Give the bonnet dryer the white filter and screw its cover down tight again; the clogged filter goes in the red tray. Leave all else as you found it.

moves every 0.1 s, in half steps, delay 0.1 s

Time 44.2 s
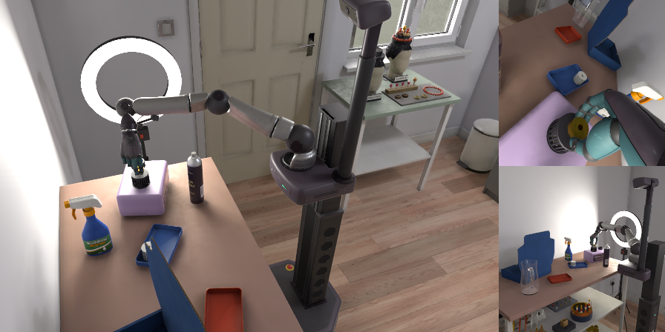C536 R400734562499600500526500403029t515525624i524569625m506568625r490542556l478541551e476682604

hold
hold
hold
hold
Re500488487
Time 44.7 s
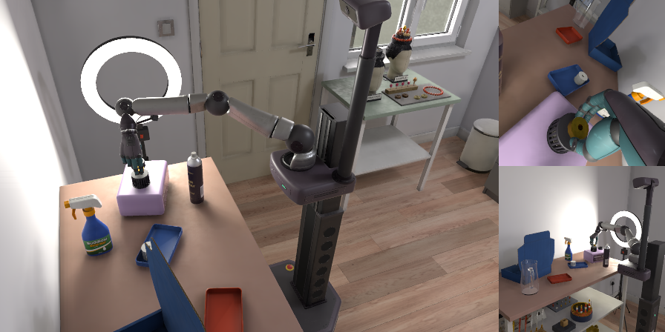C536 R400734562500600500527500404029t515525624i524569625m506568625r490542556l478541551e476682604

Re500478479
Re502470472
Re502470469
Re501472467
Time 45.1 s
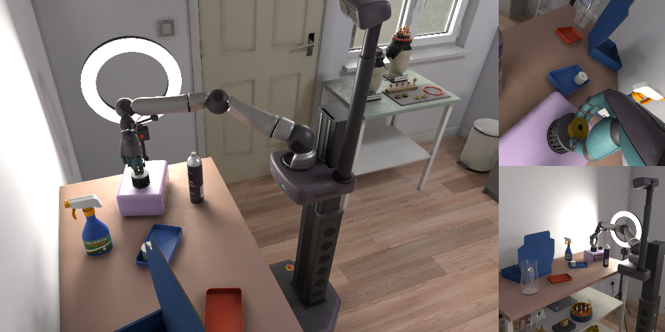C536 R400734561500600500527500404029t515525624i524569625m506568625r490542556l478541551e476680602

Re501476465
Re500478463
R504498502e500480463
Re499482462
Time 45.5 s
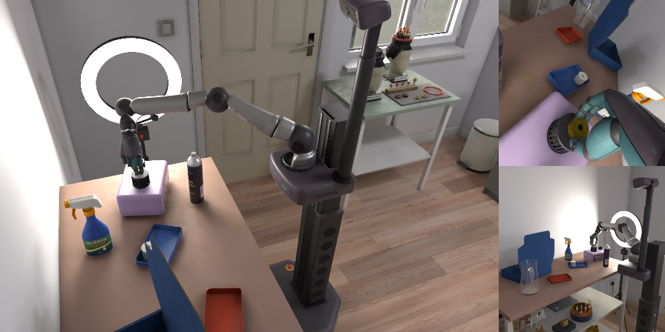C536 R400734561500600500527500404029t515525624i524569625m506568625r490542556l478541551e476675597

Re500484460
Re499488459
Rt504522493m499489496r500501500
Re498498476
